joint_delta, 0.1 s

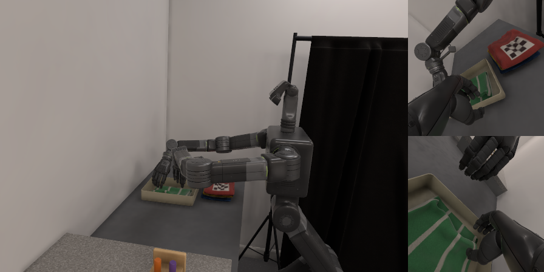R joints 69 24 -62 47 99 -69 -84, 620 -154 76, 19 4 -98, -1 100 4, 47, tips 15 16 124, 21 78 125, 4 78 125, -13 78 122, -27 80 109. L joints 87 21 -94 87 97 -47 -19, 478 -53 142, 2 -2 -100, -17 98 -2, 26, tips 15 -26 124, 21 -67 125, 4 -68 125, -13 -68 122, -28 -70 109. Torso joints 314. Base. Camera 178 1270 760, 15 -96 -26, -98 -17 6

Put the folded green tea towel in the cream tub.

R500500500500500500500499t500500500i500500499m500500500r500500499l500500500 L502561498563473520552501t500501500i500500500r500500500l501500500 B500500500
